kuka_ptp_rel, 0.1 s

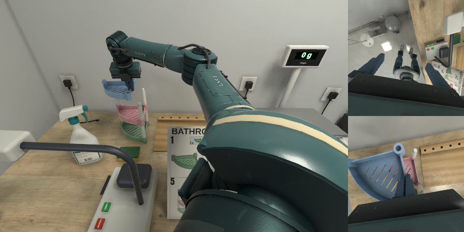R joints 101 55 -97 58 -103 85 59, 580 -534 270, 19 -29 -94, -83 -56 0, 2. L joints 152 19 -121 79 -34 100 -132, 403 106 516, 0 0 -100, 0 -100 0, 110. Torso joints 502. Base. Head -58 34. Camera 76 -75 568, 43 -70 -57, -85 -52 0

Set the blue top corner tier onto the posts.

R: PTP_REL {A1 -0.02, A2 1.91, A3 0.14, A4 1.82, A5 0.07, A6 -0.06, A7 -0.06}
R: GRIP(0.0)
